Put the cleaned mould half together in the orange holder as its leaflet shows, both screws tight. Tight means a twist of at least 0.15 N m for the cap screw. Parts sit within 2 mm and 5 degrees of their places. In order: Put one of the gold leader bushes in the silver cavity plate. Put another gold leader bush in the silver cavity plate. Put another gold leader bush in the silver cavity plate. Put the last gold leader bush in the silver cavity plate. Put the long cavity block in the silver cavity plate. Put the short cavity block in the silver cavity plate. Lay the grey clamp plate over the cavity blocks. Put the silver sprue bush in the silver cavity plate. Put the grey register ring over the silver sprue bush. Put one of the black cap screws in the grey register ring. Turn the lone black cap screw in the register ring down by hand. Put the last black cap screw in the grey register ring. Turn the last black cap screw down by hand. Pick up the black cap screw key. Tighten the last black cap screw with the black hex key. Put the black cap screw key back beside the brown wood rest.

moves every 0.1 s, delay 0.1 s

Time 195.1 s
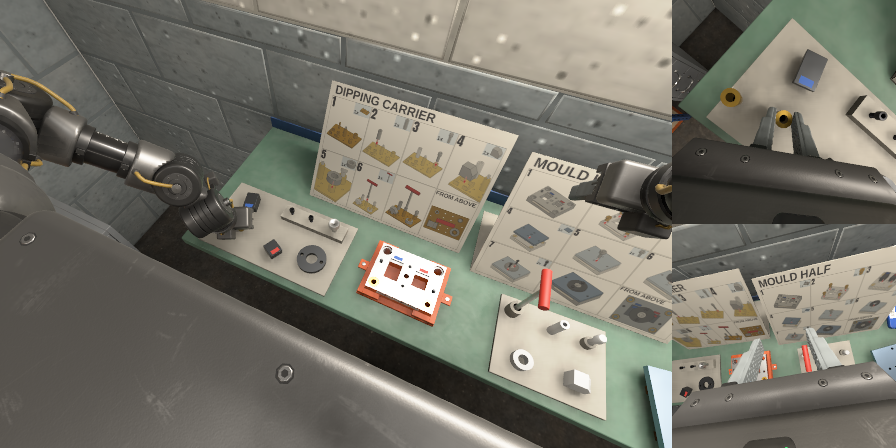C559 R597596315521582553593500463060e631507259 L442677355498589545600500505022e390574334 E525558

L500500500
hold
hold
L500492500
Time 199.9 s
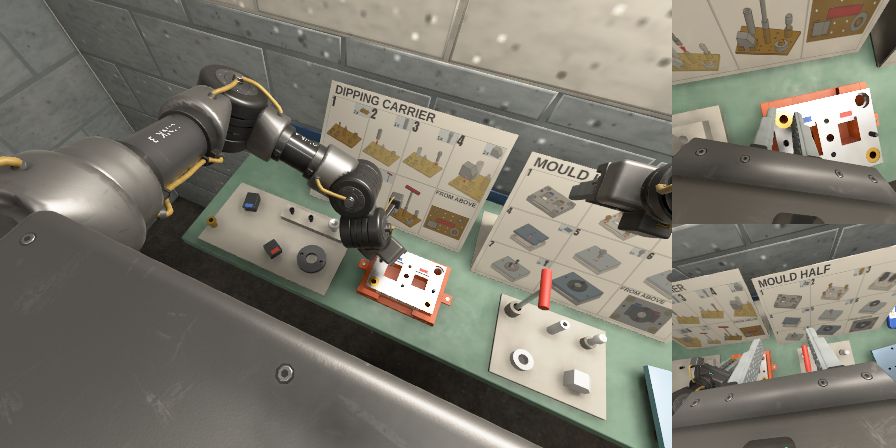C559 R597596315521582553593500463060e630507259 L534674336535589529564500424022e462584349 E525558

hold
hold
hold
hold
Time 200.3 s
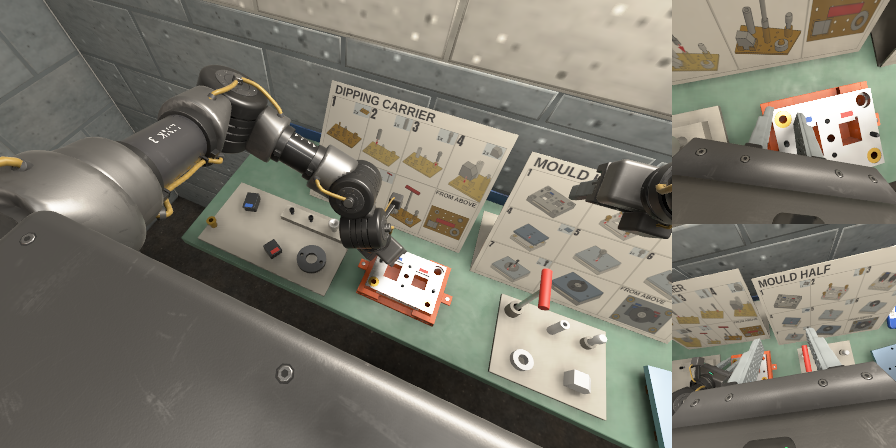C559 R597596315521582553593500463060e630507259 L534674336535589529564500424029e461584348 E525558

hold
L497492500500499500500
L493484501500498500500
L485481503501495500500
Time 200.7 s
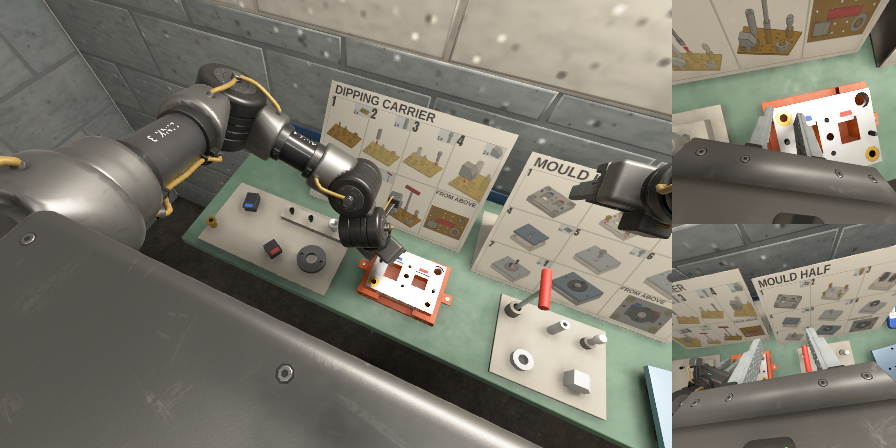C559 R597596315521582553593500463060e630507259 L534672336535589529565499424029e461584349 E525558

L475482505501493500504
L464484508500490500500e479486507
L455487510500487500506
L448493511500485500500
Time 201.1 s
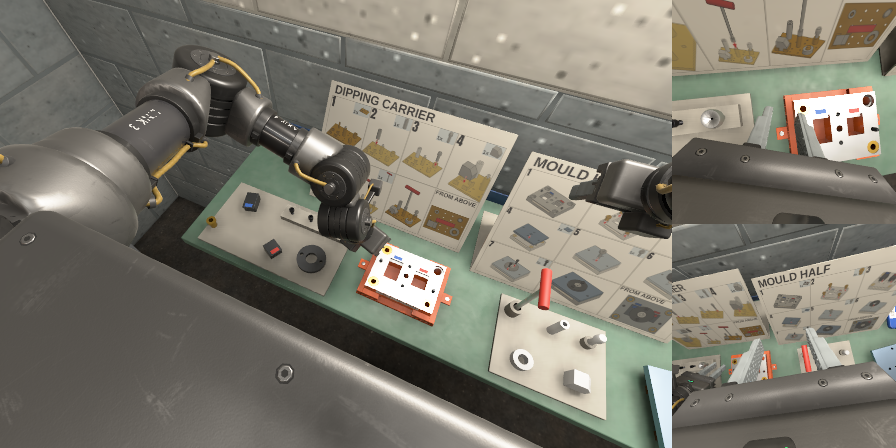C559 R597596315521582553593500463060e630507259 L522665339531589534574500433035e455579351 E525558

L444498511500484500500
L442500512501483501500
L441500512501483501504
L442500511500484500500e456492495
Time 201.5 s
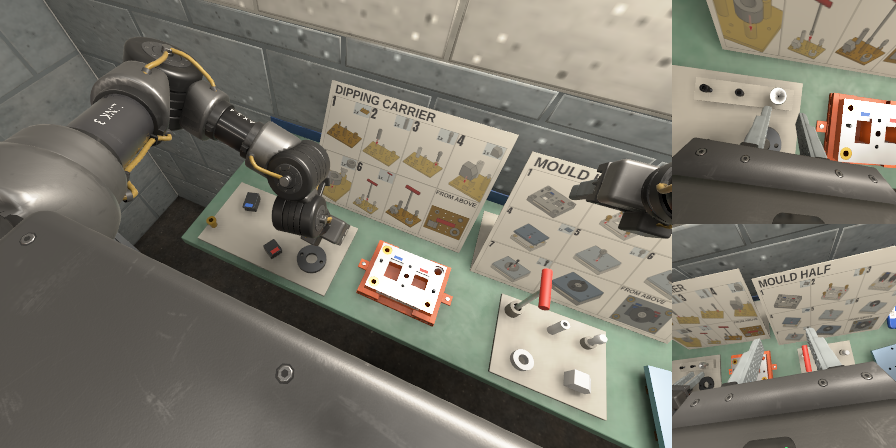C559 R597595315521582553593500463060e631507259 L498663344522589541588500452039e439576352 E525558

L442501511500484500500
L441501512501483500500
L441500511501483500505
L441500511500483500500
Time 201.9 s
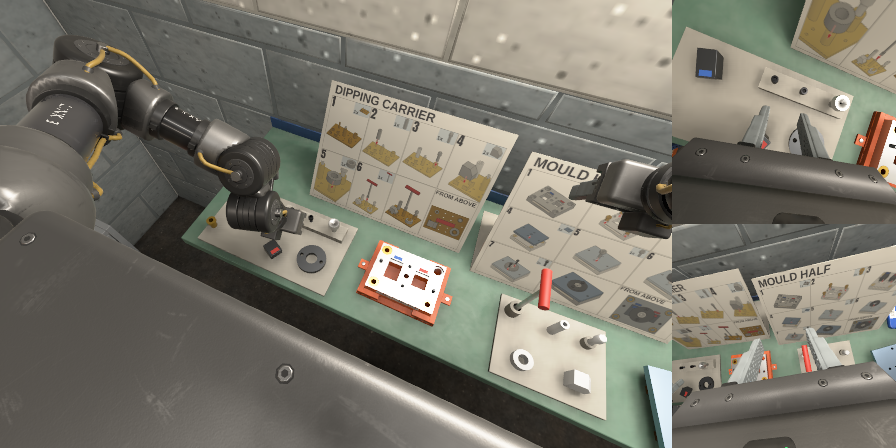C559 R597596315521582553593500463060e630507259 L473664349512588545597500475044e418574349 E525558

L441500511500483500500
L442500511501484500500e451487475
L443500510501484500504e455487473
L446502510501485500500
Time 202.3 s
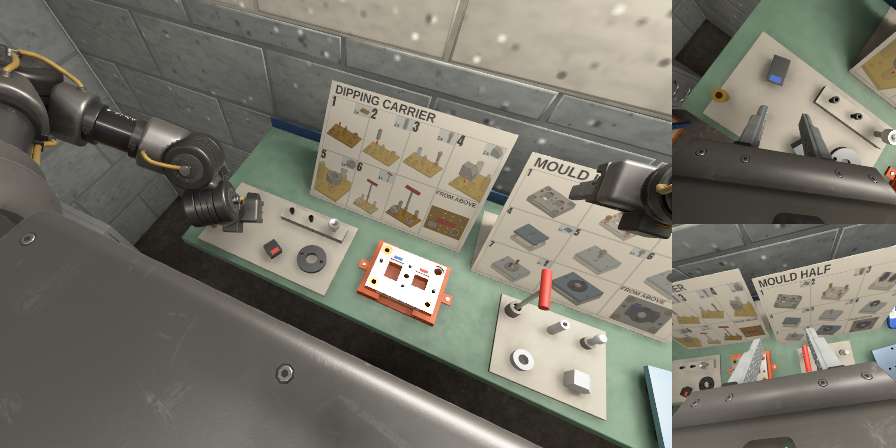C559 R597596315521582553593500463060e631507259 L448664353501588548600500499048e396570340 E525558

L449504509500486500500
L459506507500488500500
L468508506500491500500
L480509504501494500500
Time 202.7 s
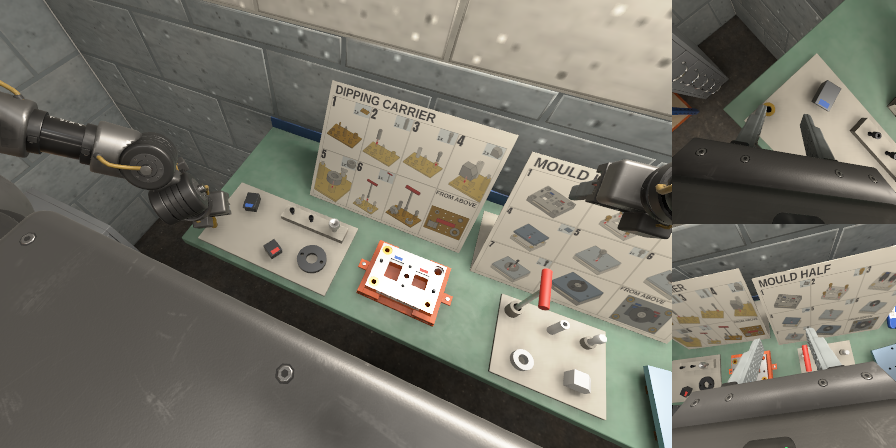C559 R597596315521582553593500463060e631507259 L429666357492588547598500518048e381566329 E525558

L488509502
L495507501500499500500
L498504500
hold
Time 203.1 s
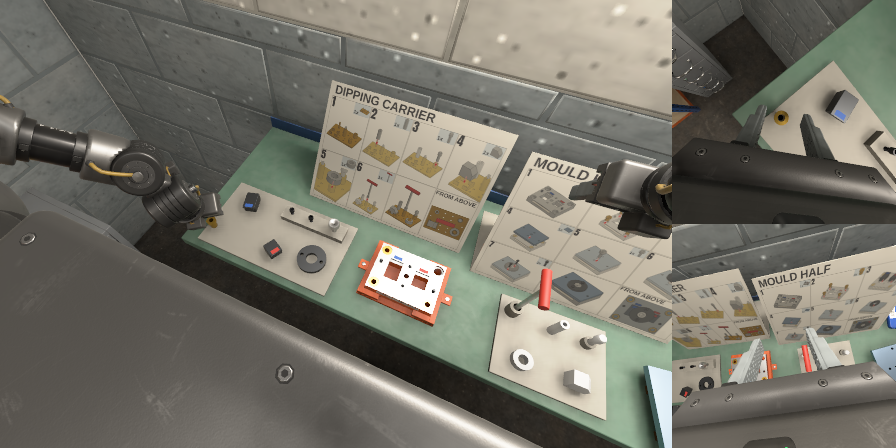C559 R597596315521582553593500463060e630507259 L424669358490588547597500522048e378567325 E525558

hold
L501500500
hold
L500500500
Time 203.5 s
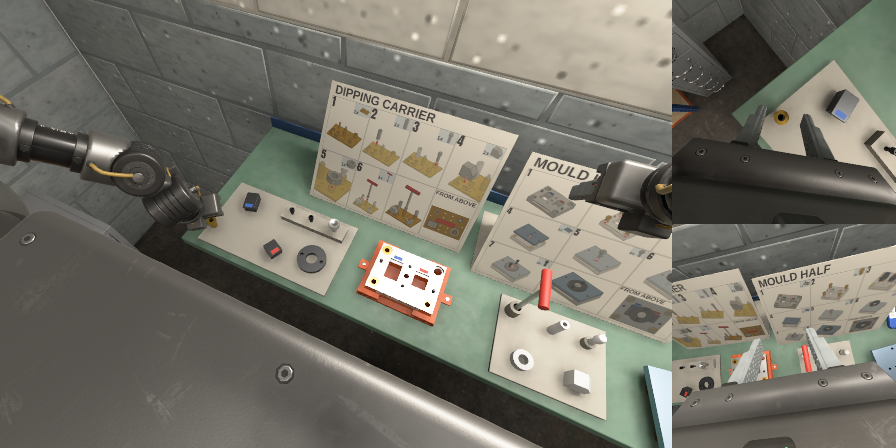C559 R597596315521582553593500463060e630507259 L424670358490588547597500522048e378567325 E525558

hold
L500501500500500500489
L500508500
L500516501500499501483
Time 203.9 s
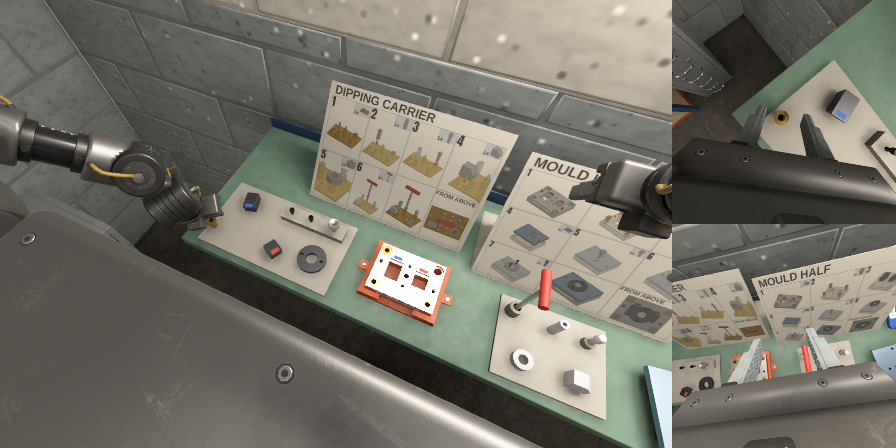C559 R597596315521582553593500463060e630507259 L424670358490588547597500522046e378567325 E525558

L500518501
L500515500500500500500
L500508499
L500503499
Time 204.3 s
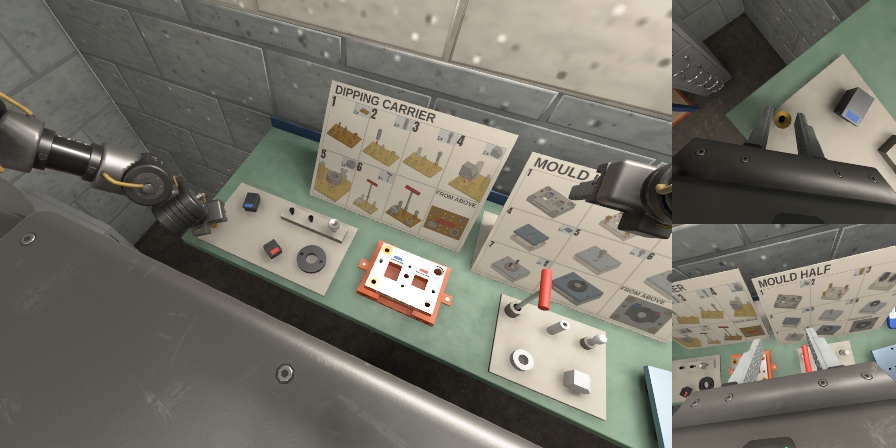C559 R597596315521582553593500463060e630507259 L423677358489588547597501523031e380571327 E525558

hold
L500500500500500500479
hold
hold
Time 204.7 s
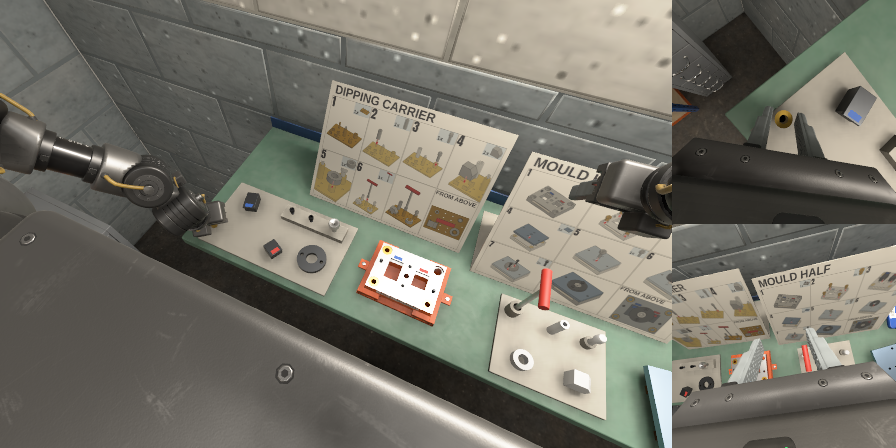C559 R597596315521582553593500463060e630507259 L423677358489588547597500523030e381571327 E525558

hold
hold
hold
L501491499
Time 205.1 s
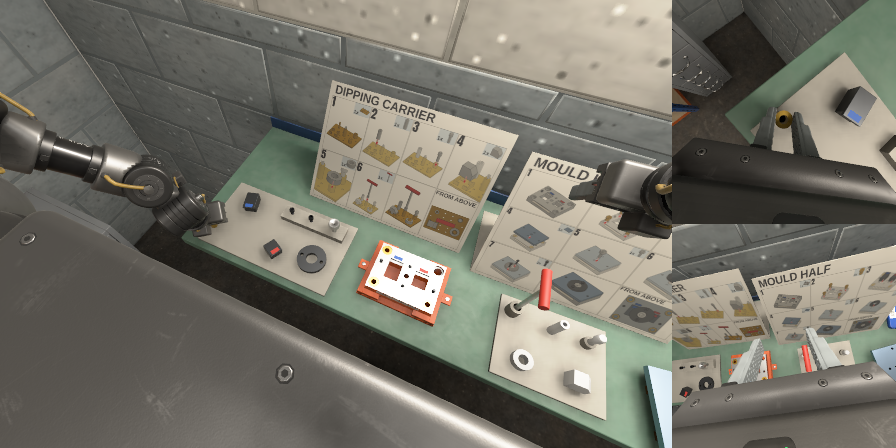C559 R597596315521582553593500463060e630507259 L423677358489588547597500523022e381571327 E525558

L502481499e496489500
L506475499500502500500e498487501
L512473497500503500500
L521473495500505500500
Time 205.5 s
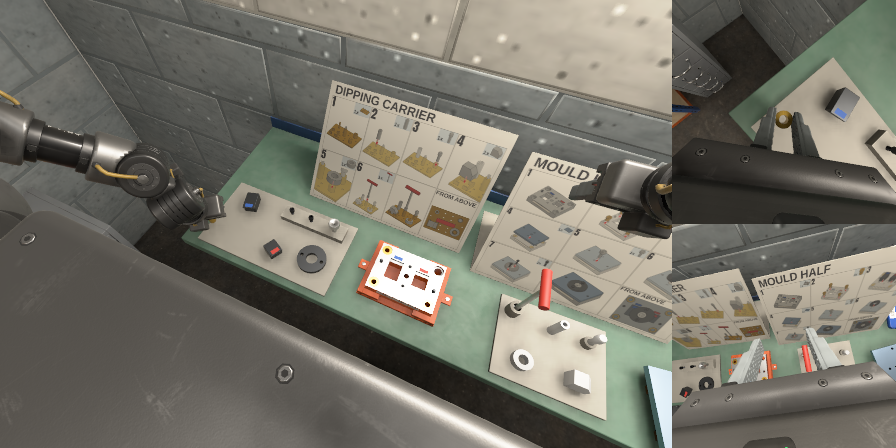C559 R597596315521582553593500463060e631507259 L425669358490588547598500521022e380568327 E525558

L530475493500508500500
L540482492500511501500
L547489490500512501500
L552495488500514501500e550507535
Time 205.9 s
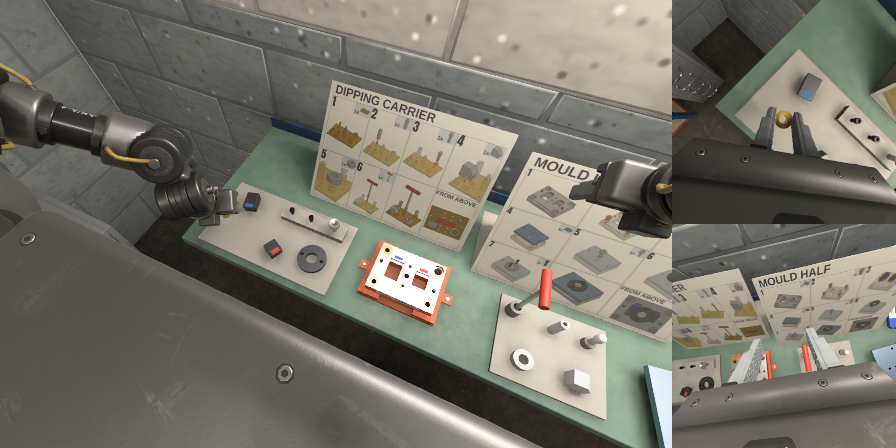C559 R597595315521582553593500463060e631507259 L439660354496588548600500508022e385566332 E525558

L555498487500515500500e556507532
L556500487500515500500
L556500486500514500500
L555500486500514500500e566502523
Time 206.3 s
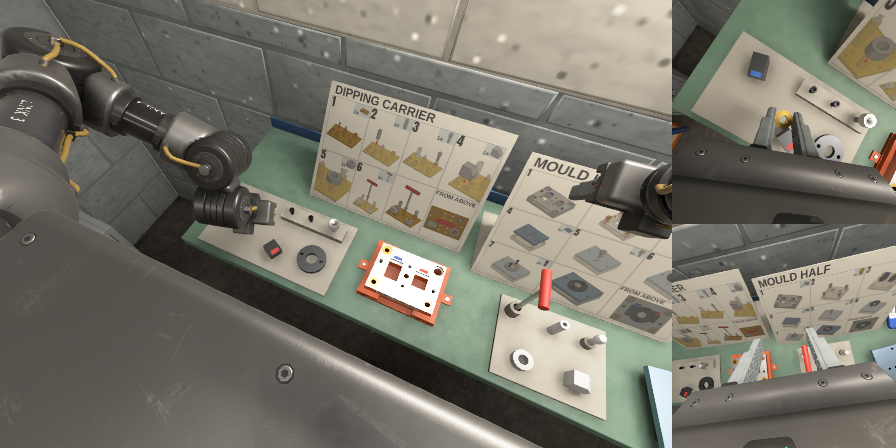C559 R597596315521582553593500463060e630507259 L462659349506588548599500487022e407569346 E525558

L554500486500515500500e566496517
L555500486500515500500e561498512
L555500486499515500500e554501505
L555499486499515500500e547503501
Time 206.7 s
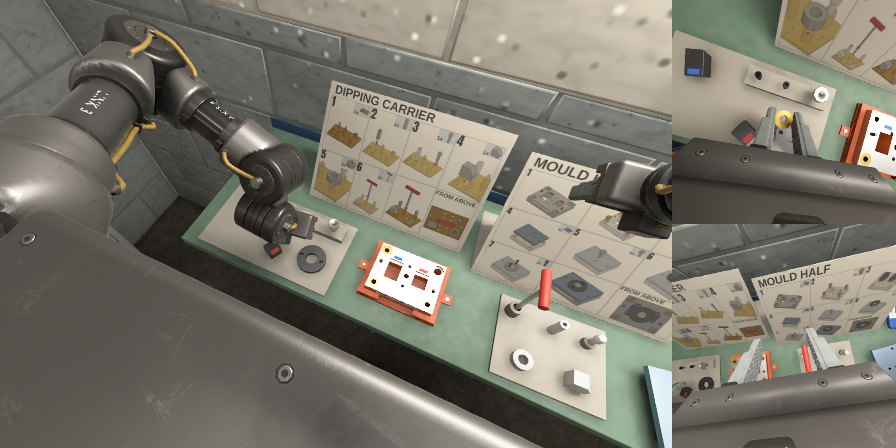C559 R597596315521582553593500463060e630507259 L486659343516588545594500466022e434570353 E525558

L553499485500514500500e543504500
L553499485500515500500e538504497
L555500485500515500500e536505496
L554499486500515499500e532503494
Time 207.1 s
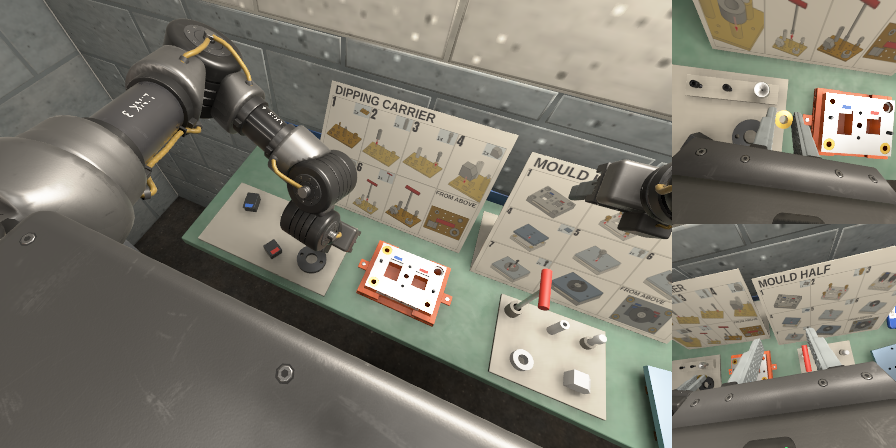C559 R597596315521582553593500463060e630507259 L509659337525588541584501446022e454571353 E525558

L554499485500515499500
L554499485500515499500e527508492
L554499486500515499500e525509491
L553500486500514500500e527507491
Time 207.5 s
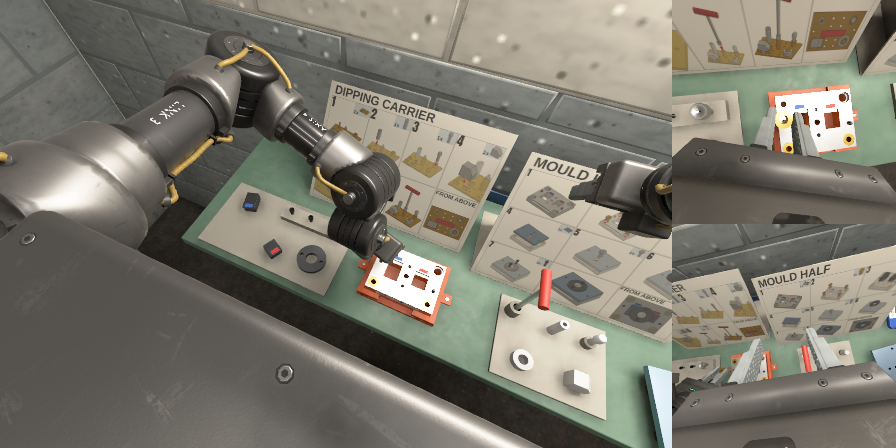C559 R597596315521582553593500463060e630507259 L532659331534588534570501429022e468573351 E525558

L552500486500514500500e528505490
L547503487500513499500e525504490
L542506488500512499500
L532510491500509499500
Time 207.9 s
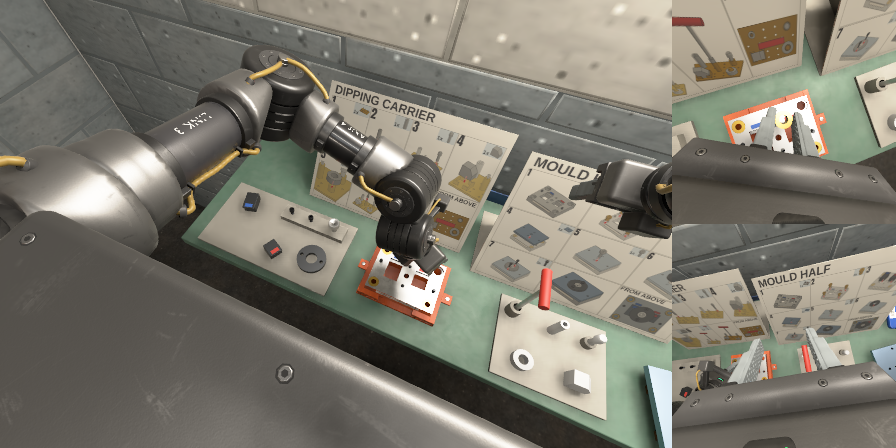C559 R597595315521582553593500463060e630507259 L553660325540588527555501416022e480576346 E525558

L523513494499507500500
L514516497500504500500
L507516498500502499500
L502515499
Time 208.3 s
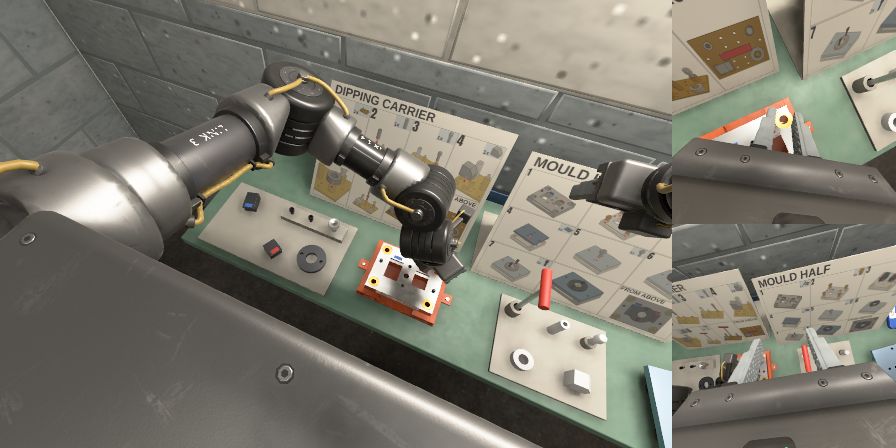C559 R597595315521582553593500463060e630507259 L563666323542588523547501412022e487579342 E525558

L500511500
L500506500500500500500
L500503500
hold
